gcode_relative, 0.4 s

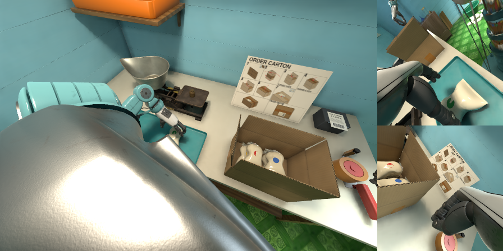R 556 -264 240, 0 0 -100, 63 78 0, 0, tips 13 39 123, 21 48 125, 4 50 125. L 245 358 108, 3 2 -100, -44 90 0, 96, tips 15 10 124, 21 -104 125, 4 -104 125. Base. Head 49 56. Camera 88 53 641, 37 42 -83, 75 -66 0

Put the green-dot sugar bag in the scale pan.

T2 G91 G1 X-0.2 Y0.2 Z-51.9 A0.0 B0.0 C0.0 S92.3
T2 M100 (thumb) 0.0 -6.3 1.6
T2 M100 (index) 0.1 3.7 1.2
T2 M100 (middle) -0.1 2.2 0.5
